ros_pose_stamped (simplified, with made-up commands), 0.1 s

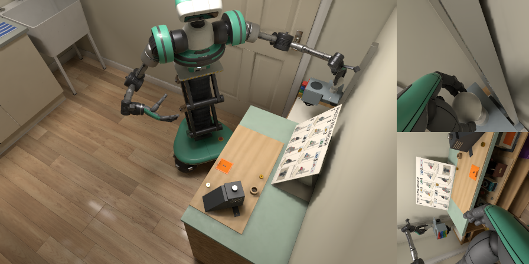R 347 -250 1103, -22 96 16, 71 27 -65, 96, tips 15 -12 123, 21 106 124, 4 106 125, -13 107 122, -28 104 102. L 394 713 1016, 9 8 -99, 53 -85 -2, 48, tips 15 -17 124, 23 -80 125, 6 -78 125, -10 -40 62, -21 -40 56. Base. Camera 1228 -334 2064, -57 14 -81, 29 95 -4
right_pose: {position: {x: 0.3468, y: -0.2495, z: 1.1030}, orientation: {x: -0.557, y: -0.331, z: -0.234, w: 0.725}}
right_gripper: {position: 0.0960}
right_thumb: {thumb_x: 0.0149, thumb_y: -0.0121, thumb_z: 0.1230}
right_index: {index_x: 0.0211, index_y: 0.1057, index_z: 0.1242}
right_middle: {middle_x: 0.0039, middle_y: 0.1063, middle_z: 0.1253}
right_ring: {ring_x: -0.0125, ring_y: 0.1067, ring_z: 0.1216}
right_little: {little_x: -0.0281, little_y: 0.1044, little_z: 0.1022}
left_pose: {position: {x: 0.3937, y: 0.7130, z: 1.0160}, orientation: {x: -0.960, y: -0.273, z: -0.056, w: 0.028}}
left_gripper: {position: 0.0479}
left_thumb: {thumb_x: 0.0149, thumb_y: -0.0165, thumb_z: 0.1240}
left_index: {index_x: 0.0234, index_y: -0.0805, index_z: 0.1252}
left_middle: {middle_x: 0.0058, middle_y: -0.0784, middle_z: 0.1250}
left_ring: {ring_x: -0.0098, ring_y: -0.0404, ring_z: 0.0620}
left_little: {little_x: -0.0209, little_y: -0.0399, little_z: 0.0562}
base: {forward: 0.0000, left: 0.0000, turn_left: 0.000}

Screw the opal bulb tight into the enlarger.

right_pose: {position: {x: 0.3467, y: -0.2498, z: 1.1030}, orientation: {x: -0.557, y: -0.331, z: -0.235, w: 0.725}}
right_thumb: {thumb_x: 0.0149, thumb_y: -0.0120, thumb_z: 0.1231}
right_index: {index_x: 0.0211, index_y: 0.1056, index_z: 0.1243}
left_pose: {position: {x: 0.3933, y: 0.7133, z: 1.0167}, orientation: {x: -0.986, y: -0.157, z: -0.053, w: 0.034}}
left_gripper: {position: 0.0331}
left_thumb: {thumb_x: 0.0159, thumb_y: -0.0323, thumb_z: 0.1211}
left_index: {index_x: 0.0228, index_y: -0.0706, index_z: 0.1244}
left_middle: {middle_x: 0.0059, middle_y: -0.0703, middle_z: 0.1227}
left_ring: {ring_x: -0.0099, ring_y: -0.0404, ring_z: 0.0594}
left_little: {little_x: -0.0210, little_y: -0.0400, little_z: 0.0549}
base: {forward: 0.0000, left: 0.0001, turn_left: 0.000}
